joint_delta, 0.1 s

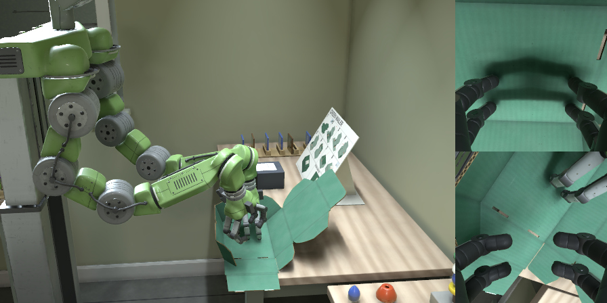R joints -5 -23 66 69 51 -117 9, 516 -112 877, 26 22 -94, 75 57 34, 41, tips 18 -26 129, 18 31 131, -18 31 130, -18 -31 131. L joints -18 10 27 67 41 -121 -32, 545 50 799, 10 -2 -99, 4 100 -1, 80, tips 18 51 146, 18 -46 146, -18 -52 147, -18 52 147. Torso joints 703. Base. Camera 372 -1387 1599, 6 94 -34, 100 -7 -2

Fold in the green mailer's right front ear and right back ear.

R571541515402578523666503t500496501i500500500m500501500r500500500 L495498488499482518493513t500499500i500485500m500500500r500500500 T499 B500500500
